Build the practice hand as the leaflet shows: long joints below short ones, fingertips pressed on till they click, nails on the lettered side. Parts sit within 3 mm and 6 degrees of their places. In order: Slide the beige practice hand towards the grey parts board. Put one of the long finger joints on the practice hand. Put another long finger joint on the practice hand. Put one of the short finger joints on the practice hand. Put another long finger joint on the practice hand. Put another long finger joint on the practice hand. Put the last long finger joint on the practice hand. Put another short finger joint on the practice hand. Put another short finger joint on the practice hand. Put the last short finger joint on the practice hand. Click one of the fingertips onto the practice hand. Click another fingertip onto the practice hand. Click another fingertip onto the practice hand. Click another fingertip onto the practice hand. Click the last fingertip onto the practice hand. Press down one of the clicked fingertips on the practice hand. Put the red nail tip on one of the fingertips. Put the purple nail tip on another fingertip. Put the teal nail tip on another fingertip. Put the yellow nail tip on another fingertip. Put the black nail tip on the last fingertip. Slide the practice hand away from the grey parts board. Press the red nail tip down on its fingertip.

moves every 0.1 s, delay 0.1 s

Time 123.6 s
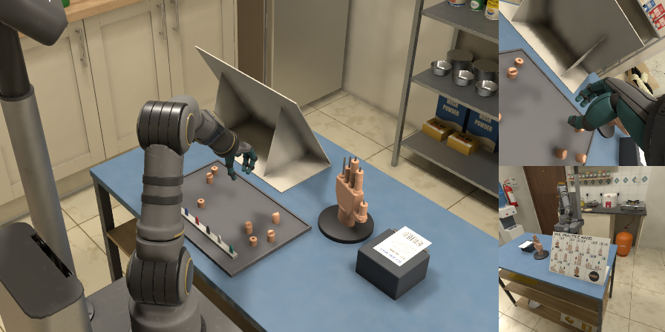C537 R490747573501600500570499572028t513519604i520560605m505559605e462657488

R449531506500484501500
R457526505500487501500
R467520503500490501500
R476513502500492501500
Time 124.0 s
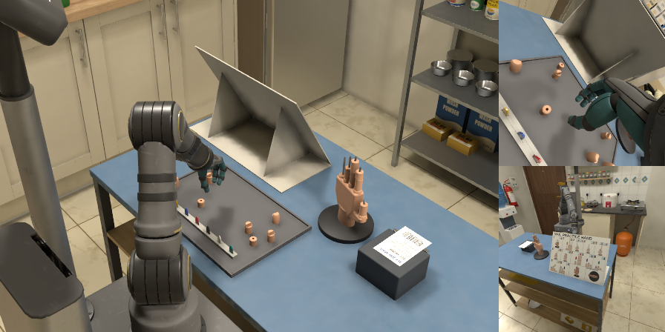C537 R473758575500600500556500583028t513519604i520560605m505559605e457660493

R486508501
hold
R498501500
hold
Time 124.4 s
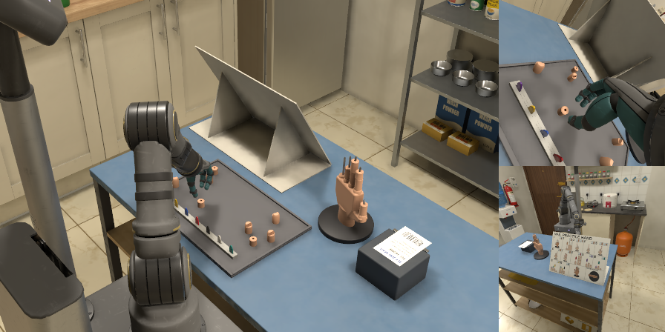C537 R466761576500600500550500587028t513519604i520560605m505559605e455661494

hold
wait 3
R501505502
R502510504
R502518506
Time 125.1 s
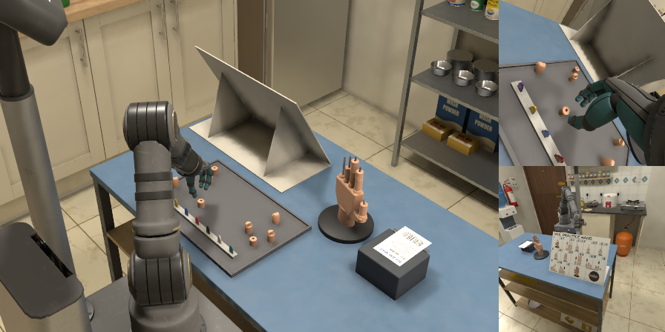C537 R466762576500600500550500587028t513519604i520560605m505559605e455661495

R502522506
R501524505e492514516
R501522502e492512514
R501517501
